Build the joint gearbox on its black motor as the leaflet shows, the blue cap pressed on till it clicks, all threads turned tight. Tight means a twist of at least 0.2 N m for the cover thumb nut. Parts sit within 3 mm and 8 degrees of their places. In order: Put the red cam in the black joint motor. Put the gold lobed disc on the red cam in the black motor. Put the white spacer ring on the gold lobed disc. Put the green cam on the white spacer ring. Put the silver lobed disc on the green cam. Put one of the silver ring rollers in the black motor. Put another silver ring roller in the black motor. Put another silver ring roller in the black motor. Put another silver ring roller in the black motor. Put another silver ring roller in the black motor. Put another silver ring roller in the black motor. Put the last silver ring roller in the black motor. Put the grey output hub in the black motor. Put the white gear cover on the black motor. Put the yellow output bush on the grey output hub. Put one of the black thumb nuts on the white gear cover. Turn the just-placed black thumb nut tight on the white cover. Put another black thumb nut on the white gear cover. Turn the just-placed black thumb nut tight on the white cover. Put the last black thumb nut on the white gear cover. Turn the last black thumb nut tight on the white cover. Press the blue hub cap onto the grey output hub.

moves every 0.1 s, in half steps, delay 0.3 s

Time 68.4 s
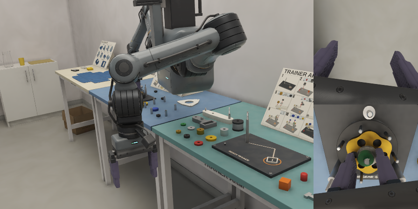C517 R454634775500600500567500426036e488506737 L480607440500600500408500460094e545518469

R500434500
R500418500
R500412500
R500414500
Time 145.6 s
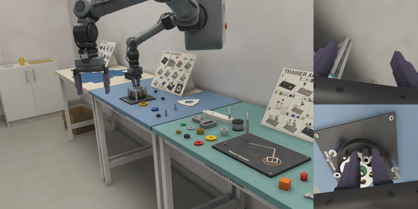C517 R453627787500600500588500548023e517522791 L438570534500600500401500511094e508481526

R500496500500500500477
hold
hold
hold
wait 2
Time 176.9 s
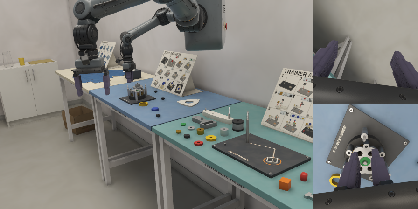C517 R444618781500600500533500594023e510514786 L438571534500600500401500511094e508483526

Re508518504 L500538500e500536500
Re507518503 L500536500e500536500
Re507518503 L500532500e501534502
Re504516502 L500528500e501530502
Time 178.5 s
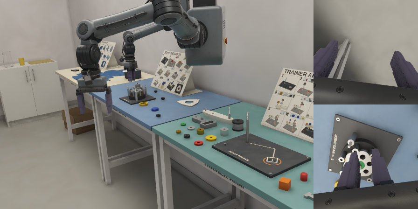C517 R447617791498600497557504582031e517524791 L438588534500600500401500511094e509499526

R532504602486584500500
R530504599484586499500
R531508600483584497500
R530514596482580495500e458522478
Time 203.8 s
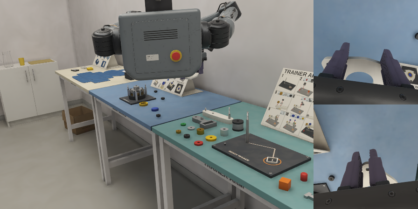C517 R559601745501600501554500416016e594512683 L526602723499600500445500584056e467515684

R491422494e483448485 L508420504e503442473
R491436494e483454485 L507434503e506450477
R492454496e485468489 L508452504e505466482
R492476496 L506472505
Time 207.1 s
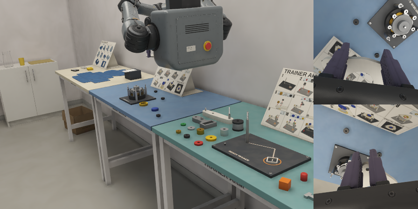C517 R505576800501600501588500453016e565494758 L487577765500600499411501546056e462494695

R457542476497516502500 L447540505503518498500
R457542476498518501500 L449540507502518499500
R457542476498518501500 L449540507503520501500
R458544478497516502500 L451542507504520499500
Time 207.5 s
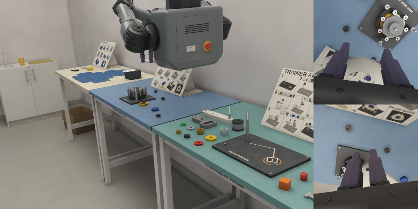C517 R498585797500600501581500442016e561499759 L475585765500600499418501558056e454497695

R457544476497516502500 L453542506503518498500
R457544476497518502500 L453542506503518498500
R457544476498518501500 L454544508502518499500e473534499
R458546478498516501500 L456546506502518499500e472544502
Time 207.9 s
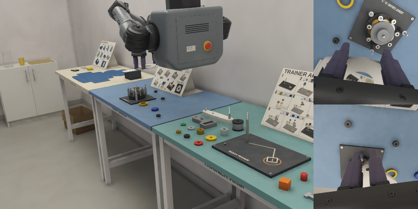C517 R491593794501600501573500432016e554506760 L464593765499600499426500568056e448501695

R458548478497514502500 L457548508502518499500e474546501
R458550478498514504500 L459548507503516498500e478548503
R461550479499514503500 L463548506503514498500e482546503
R467544481498512501500 L475544505502512499500e487542502
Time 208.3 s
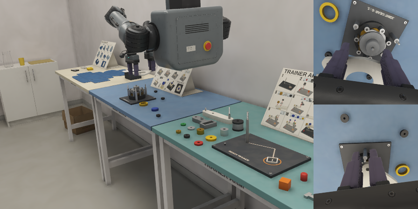C517 R482604790501600501562500421016e546514758 L451604766500600499438501578056e442508695

R475538485498508501500 L485540506503508501500
R482536491499504503500 L495536506503506498500
R488532494 L501532504
R491520494 L505518504
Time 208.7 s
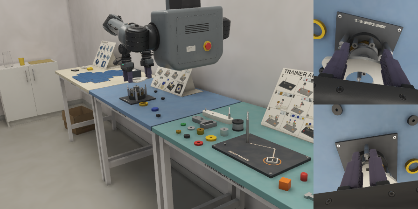C517 R476615787501600501553500415016e538522756 L442615766500600499447501585056e439519696

L506506505502500499500
hold
hold
hold
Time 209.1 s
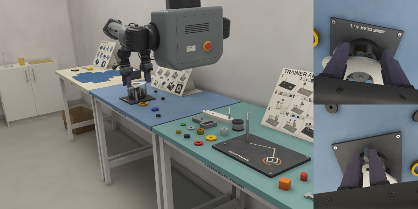C517 R474622786501600501551500414016e536526755 L440622766500600499449500586056e438523697

R494502495497500502500 L508502504
R494506495 L507504507502502499500
R494506495 L507506507e504514502
R494506495 L508506504e496514501
R491506494 L507506503e499512498
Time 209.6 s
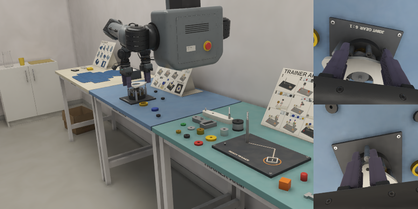C517 R474622786501600501550500414016e536527755 L440622766499600499449500586056e439524697

R491506494499500503500 L507504503
R494504495 L508502504
hold
hold
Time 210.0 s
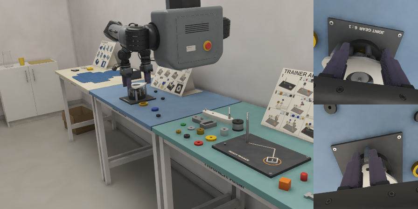C517 R474623786501600500550500413016e536528755 L440624767499600499449500586056e439526697

R494504495 L508504504
R494510495 L508510504
R494512495 L508514504
R492514496 L508514504
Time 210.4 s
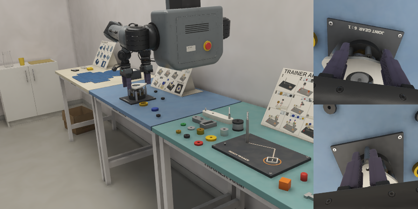C517 R474624786501600501550500413016e536528755 L440624767499600500450500586056e439526697

R492514496 L508512504
R494510495 L508510504
R494508495 L508508504
R492506496 L508506504
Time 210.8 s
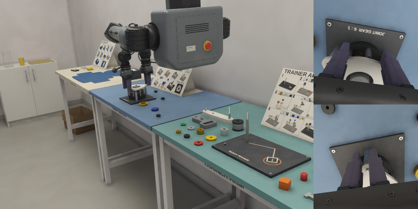C517 R474626786501600501550500413016e535530755 L440627767499600499450500586056e439529697

hold
hold
hold
R497500495498498501511 L506502501501500497511
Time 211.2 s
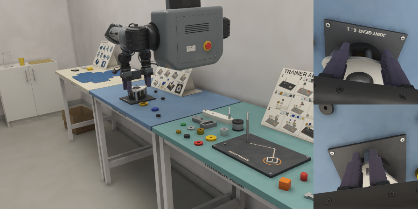C517 R474629786501600501550500413016e535531755 L440629767499600499450500586056e440530698

R499500498 L503500501
L502500499
R502500499499500503500 L499500498502500499500
R507496503 L495496496
R513490508 L490490492
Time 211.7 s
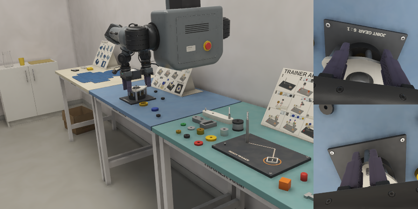C517 R474629786501600501550500413016e535531755 L440629767499600499450500586056e439530698

R509474506 L489470491
R502458503 L490450485
R498448501e504464499 L484446460
R499448498e504464499 L477450428
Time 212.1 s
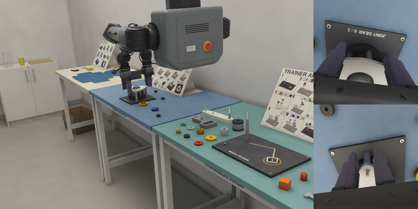C517 R476628787500600500550500414027e538530756 L439628766500600500450500586067e437529696

R501468497e502480499 L471458408
Re499492498 L469464402
L468470398e430460417
L467472396
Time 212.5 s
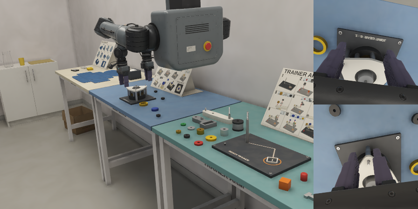C517 R476617787500600500550501414027e540523757 L436617757500600500450500586067e425519688

L467476396
L468480398
L467482396
L466484395
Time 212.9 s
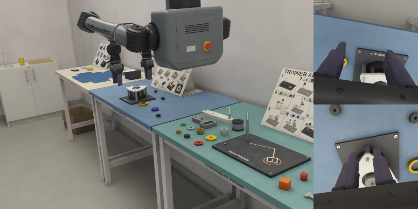C517 R476616787500600500550500414027e540522757 L428610734500600501450499586067e409510669

L467486396e466492395
L467490396
L467496396
L469502400
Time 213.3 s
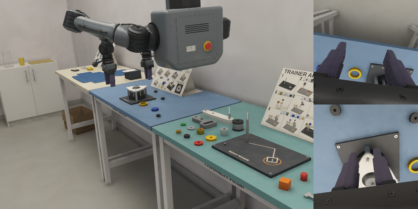C517 R476616787500600500550500414027e540522757 L421605712500600501450499586067e397508647

L476514419
L482524447
L489518474
L497506492
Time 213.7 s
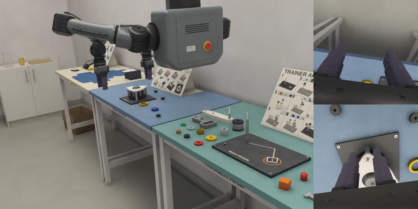C517 R476616787500600500550500414027e540522757 L414604689500600501450500586067e392511622

hold
hold
B500500501
B498503508
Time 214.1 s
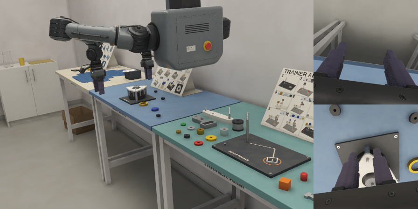C517 R476616787500600500550500414027e540522757 L411607681500600500450500586067e392514615

B495508520
B491514535
B487520548
B484523558
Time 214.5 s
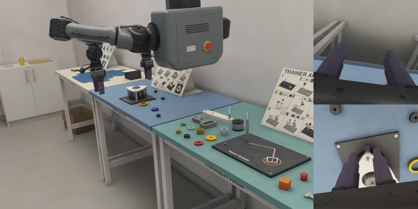C517 R475616787500600500551500414027e538522756 L411607680500600500449500586067e392514613

B483526565
B482527570
B481528571
B481527569
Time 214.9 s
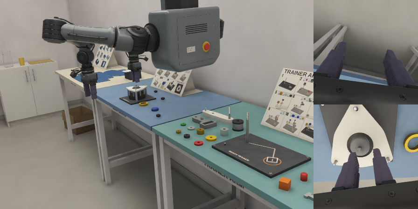C517 R451616768500600500562500422027e519522747 L403607654500600500437500578067e393514585

B482525564
B485522556
L501500502 B488518545
B492513533
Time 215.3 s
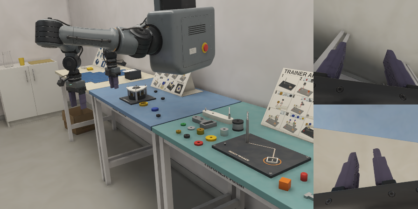C517 R423616738500600500576500435027e491522728 L398607617500600500424500565067e403514543

B496507519
hold
hold
hold
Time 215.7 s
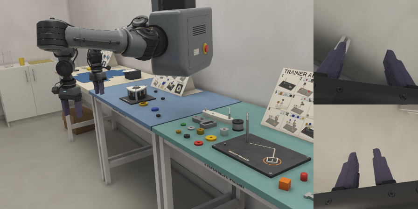C517 R405616709500600500586500448027e475522712 L400607585500600500414500552067e415514516

hold
hold
hold
hold
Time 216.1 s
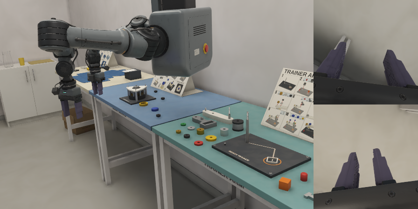C517 R404616706500600500587500450027e474522711 L400607582500600500413500550067e416514515

R526504513500500500540
R553510527500500500540
R572514537500500500540
R582518541500500500540
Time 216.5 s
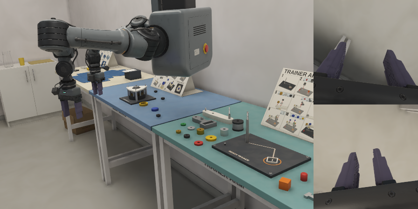C517 R404616706500600500587500450027e474522711 L400607582500600500413500550067e416514514

R586520543499500498539
R586518543e569494561
R584520544e570496556
R586522543e573502552
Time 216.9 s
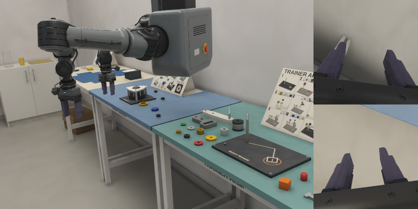C517 R421620714499600500587501450055e485521726 L400607582500600500413500550067e416514514

R586524543e570504544
R584526544
R583528542
R582530541
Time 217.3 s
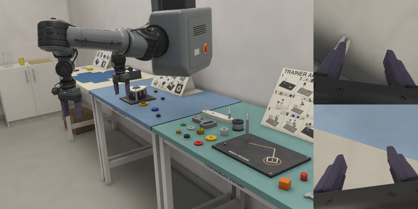C517 R437624723500600500587500450072e501521739 L400607582500600500413500550067e416514514

R574534536
R564536533e561530521
R545536522
R529534514
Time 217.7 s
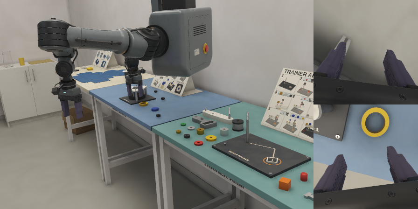C517 R456630732500600500587500450072e518523747 L400607582500600500413500550067e416514514

R512520506
hold
hold
hold
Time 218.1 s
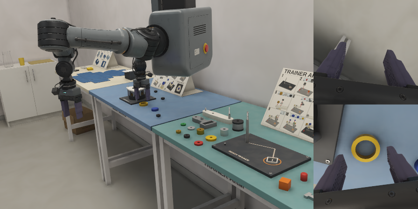C517 R467638738500600500587500450072e527529750 L400607582500600500413500550067e416514514

R500514500
R500528500e494520499
R500530500e497528499
R500524500e500528500
R501514502e500514500
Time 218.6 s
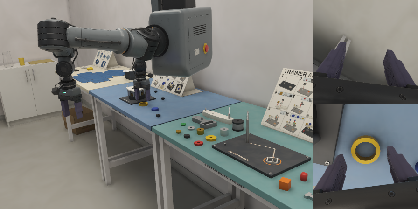C517 R467640738500600500587500450072e527530750 L400607582500600500413500550067e416514514

hold
hold
R500500500500500500460
R500500500500500500460
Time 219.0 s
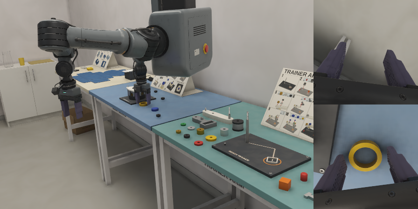C517 R467645738500600500587499450072e527534750 L400607582500600500413500550067e416514514

R500500500500500500460
hold
R499500498500500500460
R499500498500500500490
R500500500500500500490
